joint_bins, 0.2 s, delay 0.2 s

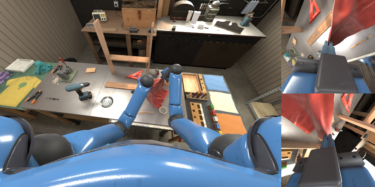R joints 0 22 102 8 -95 -123, 644 -190 357, 49 13 -86, 69 54 48, 4. L joints -36 21 109 -25 -107 -37, 540 -5 378, 50 14 -86, -73 -46 -50, 3. Torso joints 837. Base. Head 0 58. Camera 99 0 968, 53 0 -85, 0 -100 0

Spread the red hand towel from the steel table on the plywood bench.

129 124 151 126 125 150 6 128 132 140 122 131 105 2 128 128 128 128 128 128
